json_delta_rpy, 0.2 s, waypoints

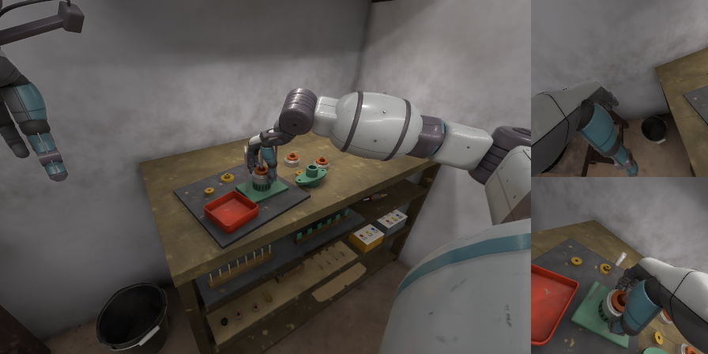R 624 -557 75, 2 -1 -100, 96 -28 2, 59, tips 21 18 153, 34 99 155, 9 97 154. L 721 -109 282, 0 0 -100, -100 0 0, 119, tips 22 14 152, 30 -130 154, 6 -130 154. Camera 233 -71 450, 52 -67 -53, -79 -61 0

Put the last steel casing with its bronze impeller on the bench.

{"right": {"position": {"x": 0.1, "y": 0.0, "z": 0.0}, "rotation": {"roll": -0.1, "pitch": -0.3, "yaw": 0.2}, "grip": 0.45, "thumb": {"thumb_x": 0.0, "thumb_y": -1.0, "thumb_z": 0.0}, "index": {"index_x": 0.0, "index_y": -8.8, "index_z": 0.0}, "middle": {"middle_x": 0.0, "middle_y": -8.1, "middle_z": 0.0}}}
